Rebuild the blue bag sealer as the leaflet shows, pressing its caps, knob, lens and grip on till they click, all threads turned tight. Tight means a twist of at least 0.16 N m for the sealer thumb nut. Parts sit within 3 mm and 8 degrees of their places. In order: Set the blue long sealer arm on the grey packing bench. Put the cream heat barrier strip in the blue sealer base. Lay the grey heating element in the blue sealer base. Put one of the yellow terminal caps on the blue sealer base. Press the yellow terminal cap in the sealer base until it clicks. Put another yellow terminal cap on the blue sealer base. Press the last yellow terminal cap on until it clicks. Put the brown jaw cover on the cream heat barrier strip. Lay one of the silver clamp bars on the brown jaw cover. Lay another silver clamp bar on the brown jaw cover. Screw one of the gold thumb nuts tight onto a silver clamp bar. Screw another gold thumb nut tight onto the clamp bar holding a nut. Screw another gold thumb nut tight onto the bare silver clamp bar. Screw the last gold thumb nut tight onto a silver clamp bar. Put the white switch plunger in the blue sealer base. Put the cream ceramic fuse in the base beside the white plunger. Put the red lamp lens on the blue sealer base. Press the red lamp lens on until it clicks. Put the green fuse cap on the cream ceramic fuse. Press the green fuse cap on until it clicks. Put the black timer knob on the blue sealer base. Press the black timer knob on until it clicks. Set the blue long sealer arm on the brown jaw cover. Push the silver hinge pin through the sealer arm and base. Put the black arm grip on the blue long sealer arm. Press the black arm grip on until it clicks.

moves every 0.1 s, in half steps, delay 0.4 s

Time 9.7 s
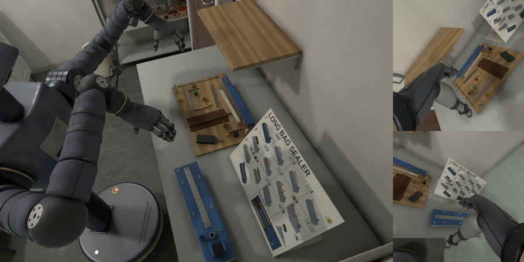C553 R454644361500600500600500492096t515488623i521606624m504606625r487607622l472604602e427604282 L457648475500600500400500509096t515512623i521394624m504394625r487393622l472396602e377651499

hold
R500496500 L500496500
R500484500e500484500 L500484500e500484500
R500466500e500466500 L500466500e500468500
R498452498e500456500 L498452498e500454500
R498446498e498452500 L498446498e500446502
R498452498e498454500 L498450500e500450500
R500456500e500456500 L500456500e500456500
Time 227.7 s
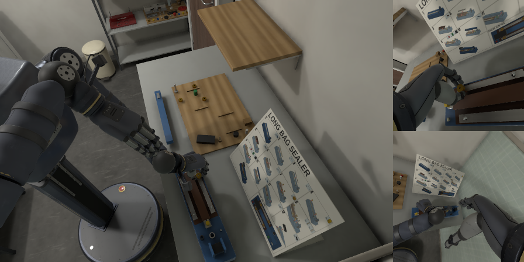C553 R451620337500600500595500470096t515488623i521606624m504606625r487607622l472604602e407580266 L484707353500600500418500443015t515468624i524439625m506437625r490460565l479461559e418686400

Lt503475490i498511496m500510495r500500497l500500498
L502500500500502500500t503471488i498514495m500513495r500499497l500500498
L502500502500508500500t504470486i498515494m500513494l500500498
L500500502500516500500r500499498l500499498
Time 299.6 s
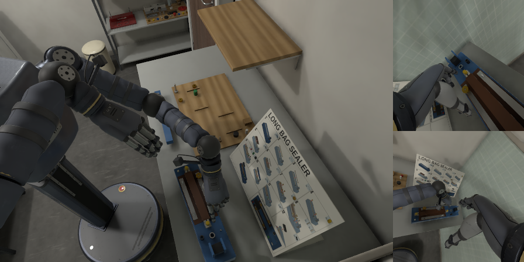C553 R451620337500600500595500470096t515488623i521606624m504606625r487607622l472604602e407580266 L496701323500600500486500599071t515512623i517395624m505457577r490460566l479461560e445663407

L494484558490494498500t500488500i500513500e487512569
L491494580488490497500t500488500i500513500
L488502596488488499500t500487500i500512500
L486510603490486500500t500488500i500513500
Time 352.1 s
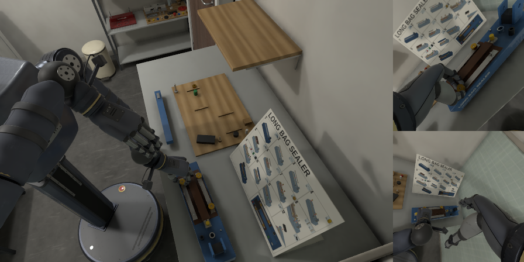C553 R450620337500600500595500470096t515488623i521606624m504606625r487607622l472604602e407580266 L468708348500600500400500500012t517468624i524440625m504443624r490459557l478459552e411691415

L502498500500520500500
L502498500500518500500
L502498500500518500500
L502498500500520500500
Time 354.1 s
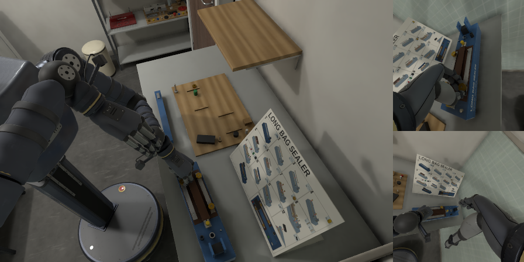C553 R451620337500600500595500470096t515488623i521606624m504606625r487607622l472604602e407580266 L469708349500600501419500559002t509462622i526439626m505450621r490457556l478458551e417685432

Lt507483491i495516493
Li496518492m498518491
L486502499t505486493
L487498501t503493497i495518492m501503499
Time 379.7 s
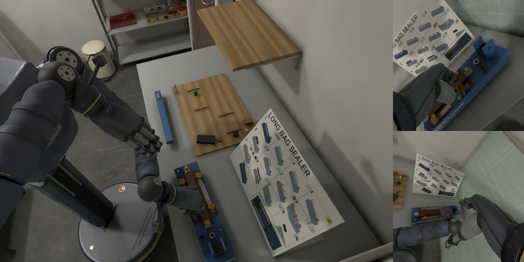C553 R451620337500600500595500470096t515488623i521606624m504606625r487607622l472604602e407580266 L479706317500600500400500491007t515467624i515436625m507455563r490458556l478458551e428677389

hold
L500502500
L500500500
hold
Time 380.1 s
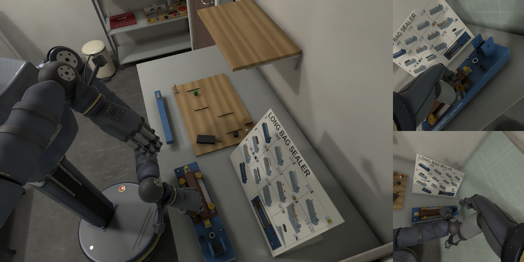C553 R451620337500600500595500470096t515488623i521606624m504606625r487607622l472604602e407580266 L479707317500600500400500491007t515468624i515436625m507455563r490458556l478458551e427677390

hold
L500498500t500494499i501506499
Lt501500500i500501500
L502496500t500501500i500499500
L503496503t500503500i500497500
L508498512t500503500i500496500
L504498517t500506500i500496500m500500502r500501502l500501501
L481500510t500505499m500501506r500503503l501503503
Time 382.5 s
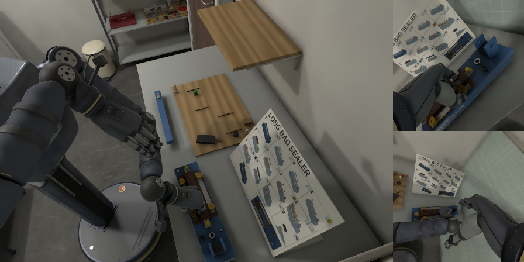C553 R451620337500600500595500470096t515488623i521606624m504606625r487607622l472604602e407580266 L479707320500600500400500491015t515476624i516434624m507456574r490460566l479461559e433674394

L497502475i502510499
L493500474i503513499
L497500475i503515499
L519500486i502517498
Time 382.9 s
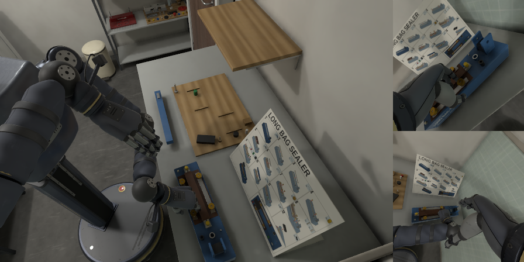C553 R451620337500600500595500470096t515488623i521606624m504606625r487607622l472604602e407580266 L475707317501600500400501490022t515476624i513422626m507456574r490460566l479461559e431675392

L542500505i501515497
L535498530
L509500543i499496501
L474502527i499492502e496514530
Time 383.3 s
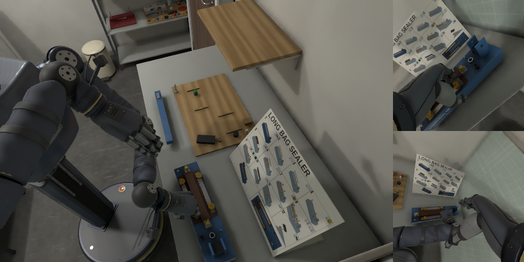C553 R451620337500600500595500470096t515488623i521606624m504606625r487607622l472604602e407580266 L476707313501600500400501491017t515476624i516432625m507456574r490460566l479461559e431673389

L452500504e490512510
L462498486
L484500480
L495500476
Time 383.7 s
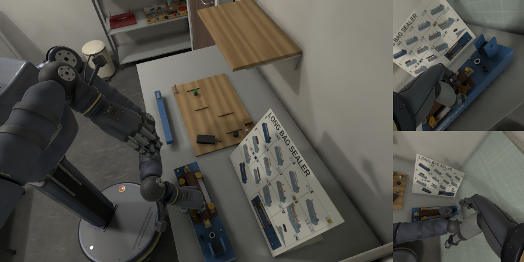C553 R451620337500600500595500470096t515488623i521606624m504606625r487607622l472604602e407580266 L480707319501600500400501491015t515476624i516436624m507456574r490460566l479461559e433674393

L497500475i502510499
L496500472i503513498
L497500475i503515498
L517500485i503516497
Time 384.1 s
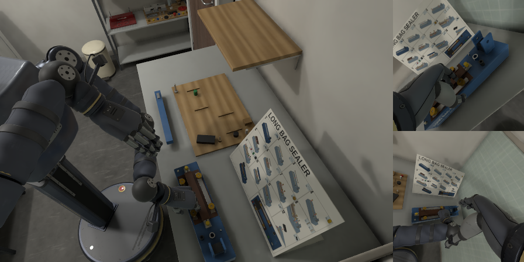C553 R451620337500600500595500470096t515488623i521606624m504606625r487607622l472604602e407580266 L475707318501600501400501490022t515476624i513422626m507456574r490460566l479461559e431675392

L540500504i501515497
L535498528
L509500543i499496501
L474500527i499492502
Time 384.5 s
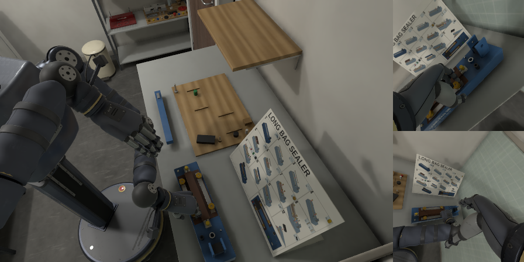C553 R451620337500600500595500470096t515488623i521606624m504606625r487607622l472604602e407580266 L476707313501600500400501491017t515476624i516432625m507456574r490460566l479461559e431673389

L454500504
L464498486
L484500478e501496486
L495500476
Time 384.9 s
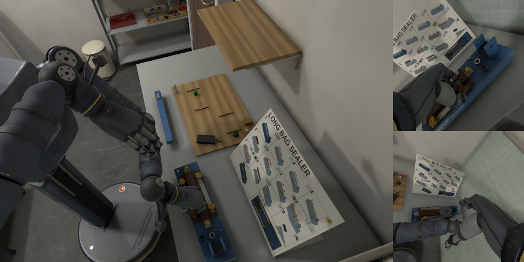C553 R451620337500600500595500470096t515488623i521606624m504606625r487607622l472604602e407580266 L479707320500600500400500491016t515476624i516434624m507456574r490460566l479461559e432675394

L497500475i502510499
L494500472i502513499
L497500475i503515499
L519500486i503516498
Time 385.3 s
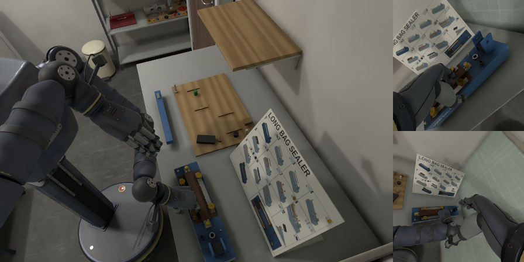C553 R451620337500600500595500470096t515488623i521606624m504606625r487607622l472604602e407580266 L475707318501600501400501490022t515476624i513422626m507456574r490460566l479461559e431675392

L542500505i502515498
L535500530i500507499
L509500543i499496501
L474500527i499493501
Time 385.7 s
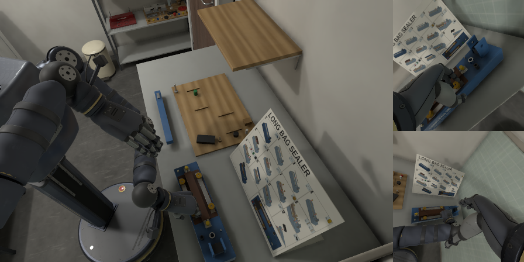C553 R451620337500600500595500470096t515488623i521606624m504606625r487607622l472604602e407580266 L475707313501600500400501491019t515476624i515428626m507456574r490460566l479461559e431674389

L452500504i499493501
L462498486
L484500478
L497500477i501508499
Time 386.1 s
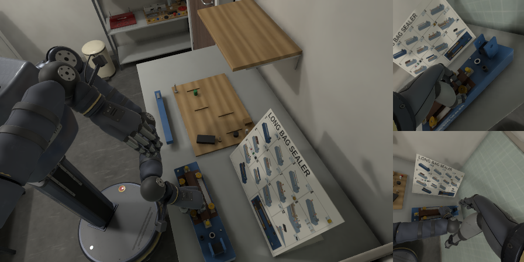C553 R451620337500600500595500470096t515488623i521606624m504606625r487607622l472604602e407580266 L479707319500600500400500491016t515476624i516434625m507456574r490460566l479461559e432675394

L497500475i502510499
L493500474i503513498
L495500474i503515498e504490482
L517500485i503516497e512484490
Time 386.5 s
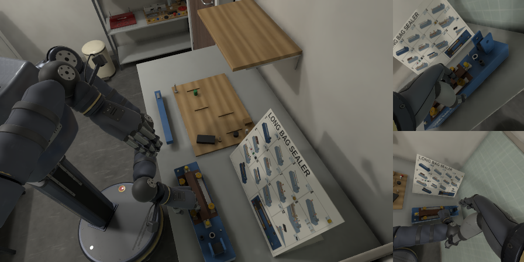C553 R451620337500600500595500470096t515488623i521606624m504606625r487607622l472604602e407580266 L475707318501600501400501490022t515476624i513422626m507456574r490460566l479461559e431676393

L542500505i501515497
L535498530
L509500543i499496501
L476500528i499493502
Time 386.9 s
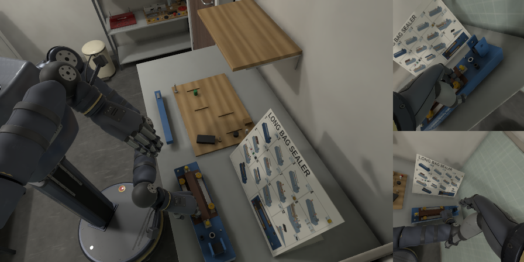C553 R451620337500600500595500470096t515488623i521606624m504606625r487607622l472604602e407580266 L476707313501600500400501491017t515476624i516432625m507456574r490460566l479461559e432673389

L453500502i499493502
L462498486
L484500480
L497502477500500502500i501508499
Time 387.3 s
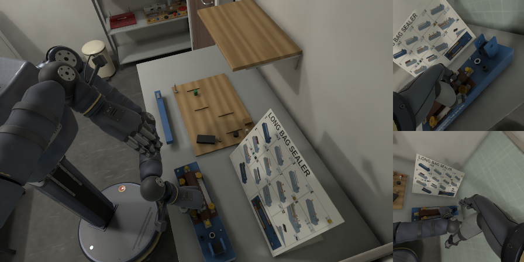C553 R451620337500600500595500470096t515488623i521606624m504606625r487607622l472604602e407580266 L480707319501600500400501491015t515476624i516436624m507456574r490460566l479461559e433673393

L497500475i502510499
L494500472i503513498
L497502475i503515498
L517500485i503516498
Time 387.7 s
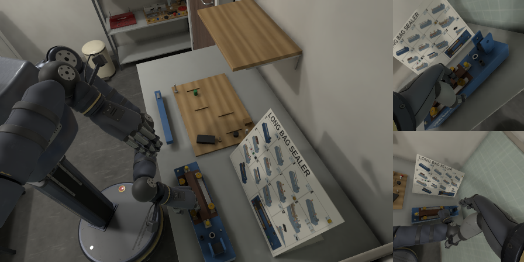C553 R451620337500600500595500470096t515488623i521606624m504606625r487607622l472604602e407580266 L475707318501600501400501490021t515476624i513422626m507456574r490460566l479461559e431675393

L541500501i501515498
L538498506
L517500506i499497501
Li499492501
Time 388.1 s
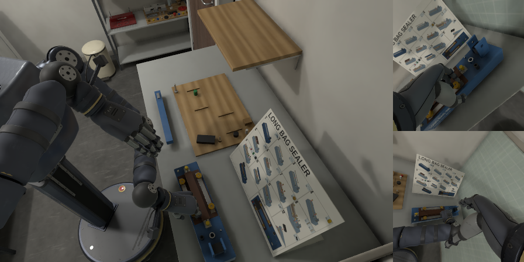C553 R451620337500600500595500470096t515488623i521606624m504606625r487607622l472604602e407580266 L476707313500600500400500491017t515476624i516432625m507456574r490460566l479461559e431674389

hold
hold
hold
L497500522
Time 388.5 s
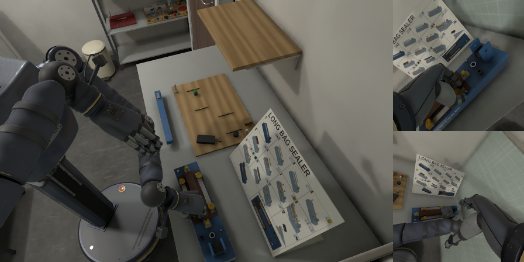C553 R451620337500600500595500470096t515488623i521606624m504606625r487607622l472604602e407580266 L481707314500600500400500491015t515476624i516435625m507456574r490460566l479461559e432672389

L491500541e505510542
L471500531
L454500504
L464500486
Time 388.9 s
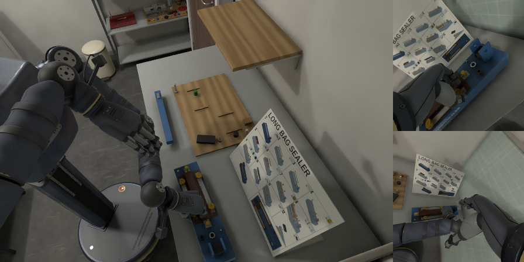C553 R451620337500600500595500470096t515488623i521606624m504606625r487607622l472604602e407580266 L481707315500600500400500491017t515476624i515431625m507456574r490460566l479461559e432673390

L486500479i500502500
L495500476i501507500
L495500474i502510499
L493500474i503513499
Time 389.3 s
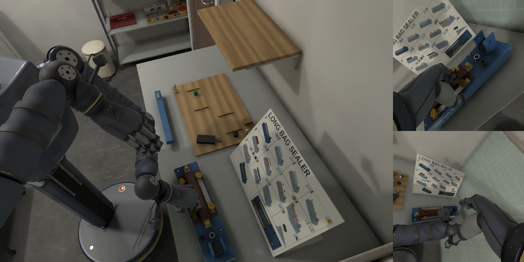C553 R451620337500600500595500470096t515488623i521606624m504606625r487607622l472604602e407580266 L475707319501600500400501490021t515476624i514424626m507456574r490460566l479461559e431675394

L497502475i503515498
L519500486i503517498
L542500505i501516497
L535498528
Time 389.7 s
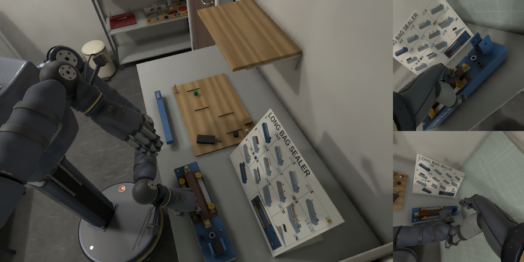C553 R451620337500600500595500470096t515488623i521606624m504606625r487607622l472604602e407580266 L475707316501600500400501490022t515476624i514421626m507456574r490460566l479461559e431674390

L507500542i499496501
L474500527i499492502
L454500504
L464498486
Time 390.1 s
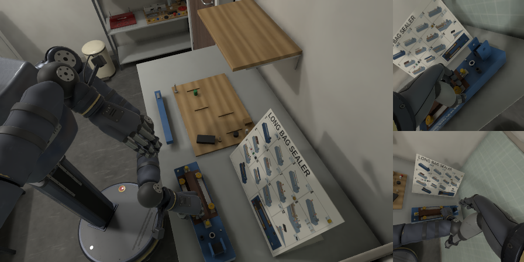C553 R450620337500600500595500470096t515488623i521606624m504606625r487607622l472604602e407580266 L481707316500600500400500491013t515476624i516439623m507456574r490460566l479461559e433673390

L484500478
L495502476e504492482
L495500474i502510499
L495500474i503513498
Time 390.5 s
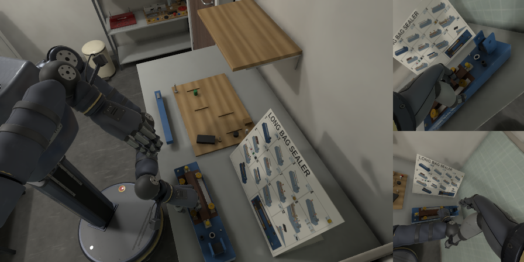C553 R451620337500600500595500470096t515488623i521606624m504606625r487607622l472604602e407580266 L475707319501600500400501490020t515476624i514425626m507456574r490460566l479461559e430676394

L497500475i503515498
L517500485i503516497
L540500503i501515497
L535498528
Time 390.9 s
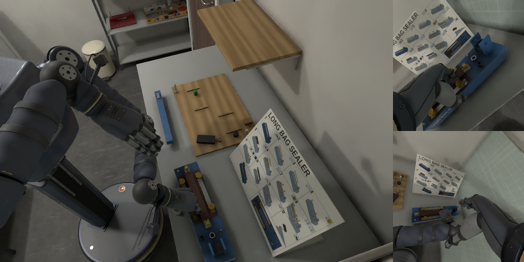C553 R451620338500600500595500470096t515488623i521606624m504606625r487607622l472604602e407580266 L475707316501600500401501490022t515476624i513421626m507456574r490460566l479461559e431675391

L509500543i499497501
L474500527i499493502
L454500504i499493502
L462498486
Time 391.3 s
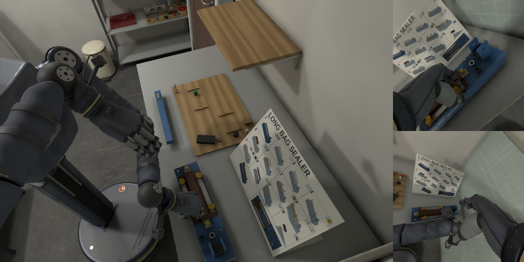C553 R450620337500600500595500470096t515488623i521606624m504606625r487607622l472604602e407580266 L481707316500600500400500491014t515476624i516439623m507456574r490460566l479461559e433673390

L484500480
L495502476i501507499
L497502475i502510499
L496500472i503513499
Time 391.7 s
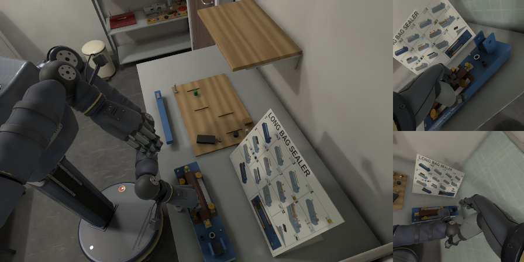C553 R451620337500600500595500470096t515488623i521606624m504606625r487607622l472604602e407580266 L475707319500600500400500491020t515476624i514426626m507456574r490460566l479461559e431676394

L497500475i503515498
L517500485i503516498e512484492
L540500504i501515497
L535498530
